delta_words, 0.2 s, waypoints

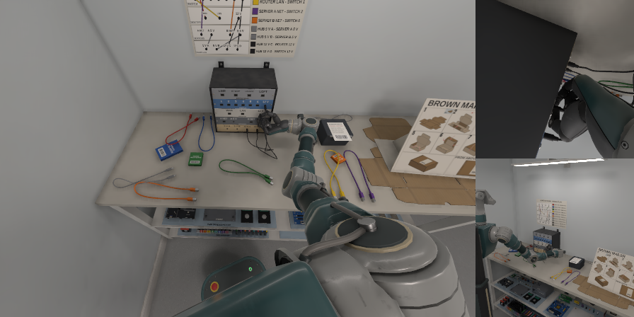R 96 504 596, -79 -50 35, -56 83 -7, 0, tips 16 37 106, 18 55 109, 6 45 63, -10 43 56, -22 42 51. Base. Camera 634, 0 82 58, 100 0 0

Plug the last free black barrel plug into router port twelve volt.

R right 2 down 2 away 4 cw 1 tipright 9 open 1t507523484i506477480m500500500r499499500l500500500 B500500500
